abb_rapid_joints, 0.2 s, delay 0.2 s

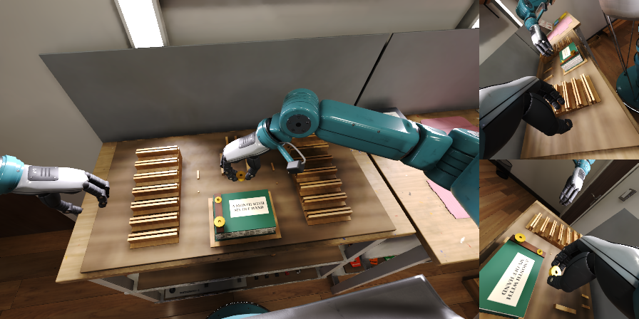R joints 61 42 -68 112 71 -61 -8, 430 -80 930, 0 0 -100, 33 94 0, 18, tips 15 29 125, 24 61 125, 6 62 126. L joints 79 72 -88 111 107 -50 -47, 413 264 944, 0 0 -100, -26 96 0, 33, tips 15 -23 124, 24 -71 125, 7 -70 126. Torso joints 334. Base. Head -12 52. Camera 133 -15 1383, 60 -13 -79, -20 -98 0
T_ROB_R: MoveAbsJ [61.2,41.6,-67.6,111.8,70.6,-60.6,-8.3], vmax, fine, tool0;
T_ROB_R: g_MoveTo 17.5;
T_ROB_R: Set_thumb [15.3,29.0,124.5];
T_ROB_R: Set_index [23.9,60.9,124.9];
T_ROB_R: Set_middle [6.3,62.2,125.5];
T_ROB_L: MoveAbsJ [79.4,72.3,-88.4,111.0,106.5,-50.3,-47.0], vmax, fine, tool0;
T_ROB_L: g_MoveTo 32.6;
T_ROB_L: Set_thumb [15.2,-22.8,124.2];
T_ROB_L: Set_index [23.5,-70.8,124.8];
T_ROB_L: Set_middle [6.6,-70.0,125.5];
Set_torso [334.1];
Set_base [0.0,0.0,0.0];
Set_head [-11.8,52.0];

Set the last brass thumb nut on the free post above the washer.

T_ROB_R: MoveAbsJ [62.9,30.7,-72.3,103.3,75.2,-60.4,-21.3], vmax, fine, tool0;
T_ROB_R: g_MoveTo 2.7;
T_ROB_R: Set_thumb [15.6,42.1,121.2];
T_ROB_R: Set_index [22.8,55.2,123.0];
T_ROB_R: Set_middle [6.1,54.4,122.6];
T_ROB_L: MoveAbsJ [79.4,72.3,-88.3,111.1,106.5,-50.2,-47.0], vmax, fine, tool0;
T_ROB_L: Set_thumb [14.8,-22.3,124.4];
T_ROB_L: Set_index [23.5,-70.6,124.8];
T_ROB_L: Set_middle [6.6,-70.0,125.6];
Set_base [0.0,0.1,0.0];
Set_head [-11.9,51.9];
